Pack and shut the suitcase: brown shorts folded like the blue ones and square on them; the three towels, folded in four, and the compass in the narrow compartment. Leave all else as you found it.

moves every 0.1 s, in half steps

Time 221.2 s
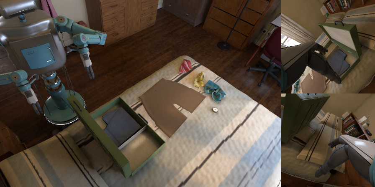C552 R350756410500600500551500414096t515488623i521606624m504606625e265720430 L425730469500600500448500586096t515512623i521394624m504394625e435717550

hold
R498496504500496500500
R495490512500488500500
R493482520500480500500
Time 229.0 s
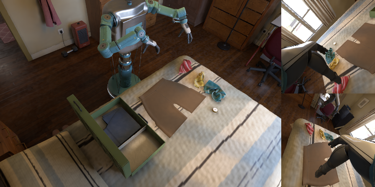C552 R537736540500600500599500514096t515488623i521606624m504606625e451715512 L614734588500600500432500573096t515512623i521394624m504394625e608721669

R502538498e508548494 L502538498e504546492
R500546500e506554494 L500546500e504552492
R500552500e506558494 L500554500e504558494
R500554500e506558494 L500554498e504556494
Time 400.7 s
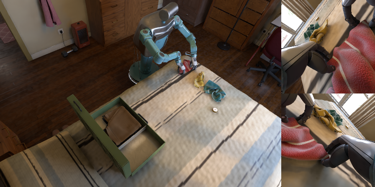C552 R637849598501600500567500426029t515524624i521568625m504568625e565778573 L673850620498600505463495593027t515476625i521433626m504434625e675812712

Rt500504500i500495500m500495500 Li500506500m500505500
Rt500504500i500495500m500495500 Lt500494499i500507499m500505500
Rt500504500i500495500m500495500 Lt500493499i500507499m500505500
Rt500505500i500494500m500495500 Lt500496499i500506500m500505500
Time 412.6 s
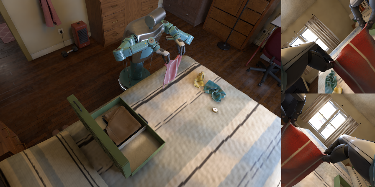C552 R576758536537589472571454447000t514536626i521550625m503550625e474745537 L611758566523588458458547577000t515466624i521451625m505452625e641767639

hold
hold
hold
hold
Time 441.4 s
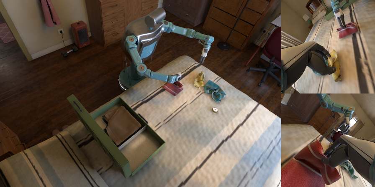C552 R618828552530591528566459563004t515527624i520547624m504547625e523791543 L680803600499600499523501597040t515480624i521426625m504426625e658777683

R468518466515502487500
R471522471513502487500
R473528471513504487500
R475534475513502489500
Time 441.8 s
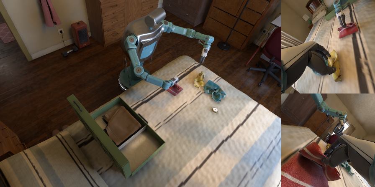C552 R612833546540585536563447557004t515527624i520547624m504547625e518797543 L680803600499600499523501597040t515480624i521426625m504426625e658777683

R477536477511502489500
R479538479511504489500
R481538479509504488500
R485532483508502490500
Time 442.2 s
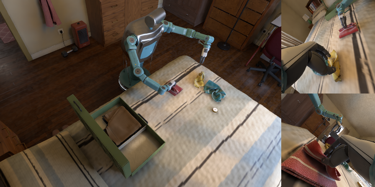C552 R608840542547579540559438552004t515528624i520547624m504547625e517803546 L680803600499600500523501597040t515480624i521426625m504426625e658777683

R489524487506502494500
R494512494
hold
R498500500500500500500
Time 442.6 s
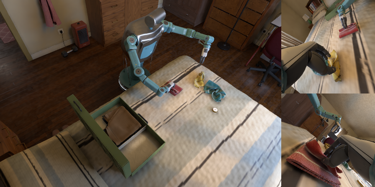C552 R607843540549576542558435550004t515528624i520547624m504547625e519804547 L680803600499600499523501597040t515480624i521426625m504426625e658777683

hold
hold
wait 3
R496502496
R492504492502500498500
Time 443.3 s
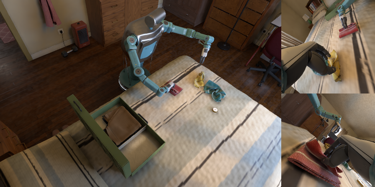C552 R606843540549576542558435550004t515528624i520547624m504547625e518804547 L680803600499600499523501597040t515480624i521426625m504426625e658777683

R491504490
R488504491502500498500
R489504489502500498500
R491504490502500498500
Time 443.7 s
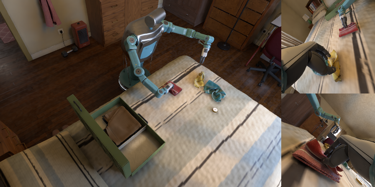C552 R604844538550575543557434549004t515528624i520547624m504547625e519804547 L680803600499600499523501597040t515480624i521426625m504426625e658777683

R494502496
hold
R500500500
hold
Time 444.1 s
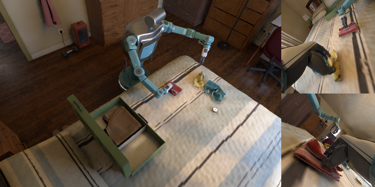C552 R603844537551574544556433548004t515528624i520547624m504547625e519804547 L680803600499600500523501597040t515480624i521426625m504426625e658777683

hold
Rt501513497
Rt501509498i501499499m500502499
Rt500501500i502514503m500511501
Rt500495500i501520501m500521500
Rt500494501i500521500
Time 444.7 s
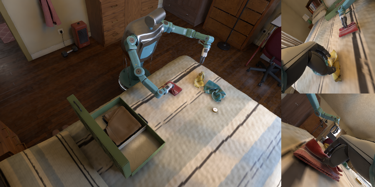C552 R603844537551574544556433548015t515528624i521558626m504558626e519804547 L680803600499600500523501597040t515480624i521426625m504426625e658777683

Rm500513499
Ri500506500m500506500
hold
hold
hold
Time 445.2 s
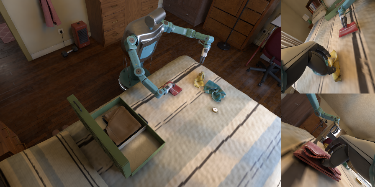C552 R603844537551574544556433548033t515522625i521571626m504571626e519804547 L680803600499600500523501597040t515480624i521426625m504426625e658777683

hold
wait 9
R494490496 L485502489498504500500
R488478491498502502500 L465506476498510500500
R483468485496504506500e455490476 L446508463496516500500
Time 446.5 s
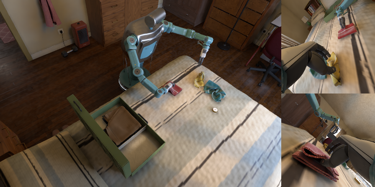C552 R602841536550575542558434549033t515522625i521571626m504571626e516803546 L675803597499600498527502596040t515480624i521426625m504426625e658778682

R479462485494504508500e449484473 L436508457496520502500
R477458487494506508500e445484475 L436510457496520502500
R476460491496510510500 L444510461494518502500
R476464497495516512500 L457510472496514502500
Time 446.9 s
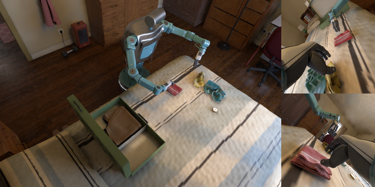C552 R597833533547581536565441548033t515522625i521571626m504571626e505800541 L662805588498600495540506591040t515480624i521426625m504426625e656781676

R476464501495522516500 L469510478498510502500
R474466505495524518500 L475510483498510502500
R476468505495524516500 L477510483496510502500
R476468505495524516500 L477508483496508502500
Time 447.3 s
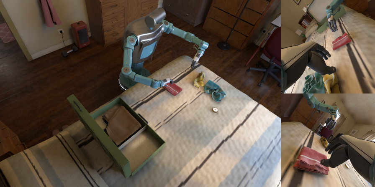C552 R591826534542587525579452537033t515522625i521571626m504571626e490795538 L657807584496600493547508588040t515480624i521426625m504426625e655783673

R476466505495524516500 L477508483498508502500
R476466505495524518500 L477508483498508502500
R476466505495524518500e463446488 L477510483498508502500
R476468505495524518500e466446490 L477510483496510502500
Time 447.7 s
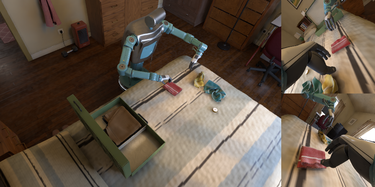C552 R587820534535592515589462525033t515522625i521571626m504571626e480785535 L652809581495600492551510585040t515480624i521426625m504426625e654785669

R476468505495524518500 L477508483496510502500
R478468505495524518500 L475508483498508502500
R478468503495524518500 L475508483498508502500
R476468503495524518500 L477510483498510500500
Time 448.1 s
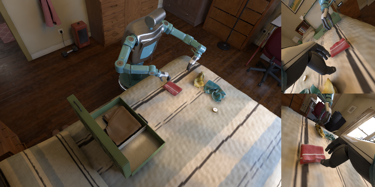C552 R581813535523597505597477508033t515522625i521571626m504571626e475776535 L646811577493599490557512581040t515480624i521426625m504426625e653787666

R478468503495524516500 L477510483498510500500
R482474503495520514500 L481508485498506502500
R486480501497516512500 L485506489498504502500
R492490502
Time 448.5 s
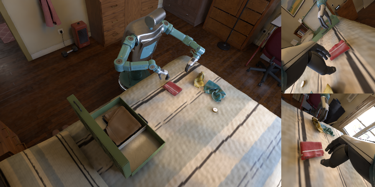C552 R577808535515599500599485496033t515522625i521571626m504571626e474771534 L643813574491599489561514578040t515480624i521426625m504426625e651788663

hold
R500500500
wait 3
L498500498
hold
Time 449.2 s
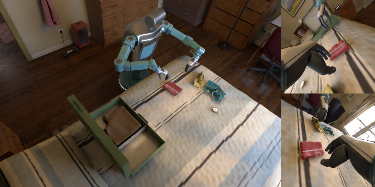C552 R576807535514599500599486495033t515522625i521571626m504571626e474771534 L643813574491599489561514578040t515480624i521426625m504426625e651788663

hold
L500498500
hold
hold
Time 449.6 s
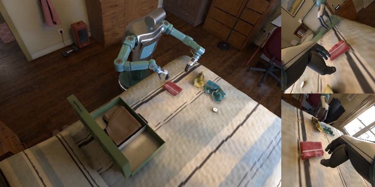C552 R576808535514599500599486495033t515522625i521571626m504571626e474771534 L642812574491599489561514578040t515480624i521426625m504426625e651788662

R500506500e502512500 L500506500500502500500
R502522500e506544498 L500524498e496538492
R502540498e510578495 L500542498e495570486
R502554498500500502500e510592495 L502554498502500502500e497584486
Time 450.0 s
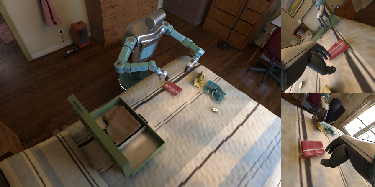C552 R577812535514599500599486495033t515522625i521571626m504571626e475780534 L642817574491599490562514578040t515480624i521426625m504426625e650795661

R500552498e508588494 L502552500e499578488
R500546502e508582496 L500546500500500500500e500572490
R498536500e508574494 L500534500e504564490
R498518502e510562495 L500516502498500498500e506550490
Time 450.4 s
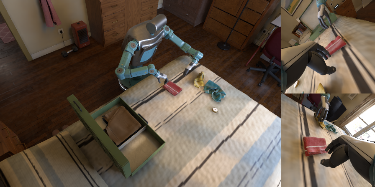C552 R577822535514599500599486495033t515522625i521571626m504571626e477797533 L643827574491599490561514578040t515480624i521426625m504426625e651811659

R500502502500500498500e508536498 L498500502e502526494
Re504512500
R498498500
hold
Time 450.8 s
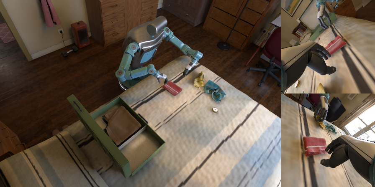C552 R576822535515599500599485495033t515522625i521571626m504571626e478802532 L642827574492599489561514578040t515480624i521426625m504426625e651814658

hold
L490502498500492500500t500504500i500497500m500497500
L480500493500484500500
L472500491498476500500
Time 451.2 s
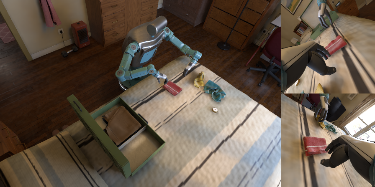C552 R576822535514599500599486495033t515522625i521571626m504571626e478802532 L641827573492599489558514580043t515482624i521424625m504424625e651815658

L465498488498470502500
L461498488498468502500
L459498486498466502500
L459498486496466500500
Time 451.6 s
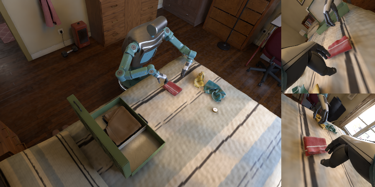C552 R576822535514599500599486495033t515522625i521571626m504571626e478802532 L633827570494599486537516592046t515484624i521423625m504423625e649819660

L459498488496468500500
L459498488496468502500
L461498486498468502500
L459498486498468500500
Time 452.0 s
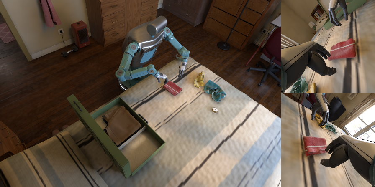C552 R576822535514599500599486495033t515522625i521571626m504571626e478802532 L624826567498598482514518597046t515484624i521423625m504423625e646823657

L459498488498468500500
L459498488498466502500
L461498486498466502500
L461502486496468500500
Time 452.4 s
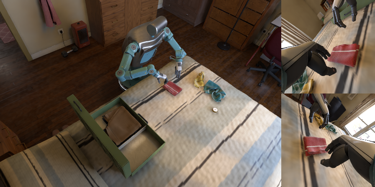C552 R576822535514599500599486495033t515522625i521571626m504571626e478802532 L617826565501598481492519598046t515484624i521423625m504423625e640825650

L463504484496468498500
L465512484498468498500e472500465
L467518482498468500500e480492467
L469522484498468498500e474496467
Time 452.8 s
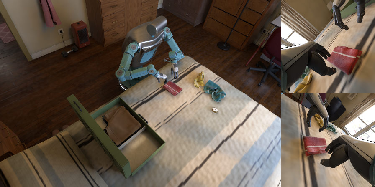C552 R576822535514599500599486495033t515522625i521571626m504571626e478802533 L608828561507598479467522592046t515484624i521423625m504423625e634826643

L469522482498468498500e462504464
L469522482496468498500
L469522482496466498500
L469522482498466498500
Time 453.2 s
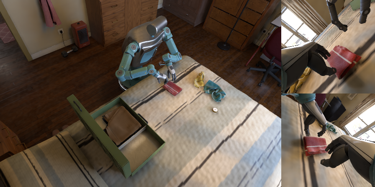C552 R576822535514599500599486495033t515522625i521571626m504571626e478802533 L602833557513597480446524581046t515484624i521423625m504423625e625827636

L469520484498468500500e458494464
L475518487498474500500e471486471
L481514489498482498500e481486477
L488506493500490498500
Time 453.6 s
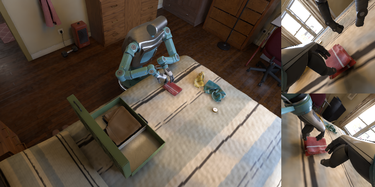C552 R576822535514599500599486495033t515522625i521571626m504571626e478802533 L597836555518597481432526568046t515484624i521423625m504423625e618825629

L496502498500496500500
hold
hold
L502522502e512502507
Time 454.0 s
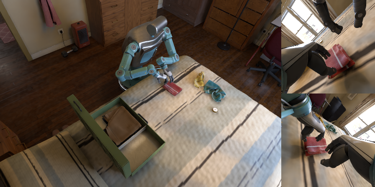C552 R576822535514599500599486495033t515522625i521571626m504571626e478802533 L596837554518597482430526567046t515484624i521423625m504423625e617825628

L502544506500502500500e521502513
L502554506e523500513
L502548506e519498511
L502530504e512498507
